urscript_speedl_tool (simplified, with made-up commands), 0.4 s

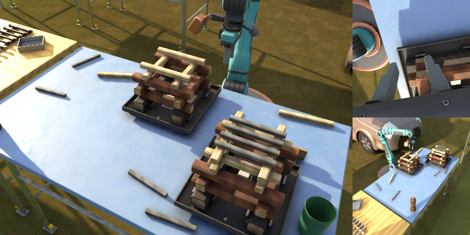R 196 617 1002, -1 100 0, -43 0 -90, 42. Base. Camera 849, 0 68 74, 100 1 0

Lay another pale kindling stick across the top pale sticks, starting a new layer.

speedl(in_tool([0.211, -0.029, 0.094, 0.00, 0.00, -0.07]), a=5)
rq_move(158)
set_base([0.000, 0.000, 0.000])
